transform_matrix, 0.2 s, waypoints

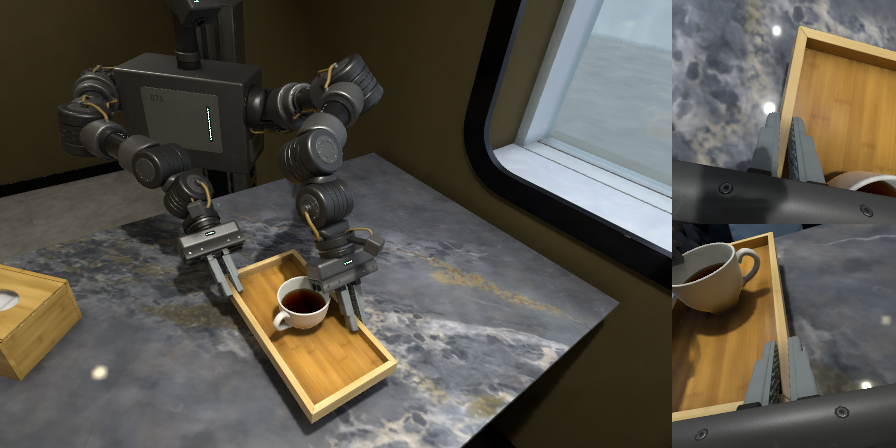R 656 320 66, 64 61 -46, 69 -73 0, 10. L 681 546 64, 41 38 -83, 68 -73 1, 10. Camera 1167 540 612, -81 -7 -59, -14 99 7
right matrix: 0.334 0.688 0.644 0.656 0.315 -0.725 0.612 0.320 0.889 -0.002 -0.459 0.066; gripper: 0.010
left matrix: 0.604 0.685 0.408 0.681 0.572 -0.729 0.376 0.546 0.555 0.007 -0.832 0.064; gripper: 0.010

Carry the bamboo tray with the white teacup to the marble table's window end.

right matrix: 0.327 0.690 0.646 0.655 0.314 -0.724 0.614 0.320 0.891 0.002 -0.453 0.074; gripper: 0.000
left matrix: 0.602 0.686 0.409 0.681 0.570 -0.728 0.381 0.546 0.559 0.003 -0.829 0.073; gripper: 0.000
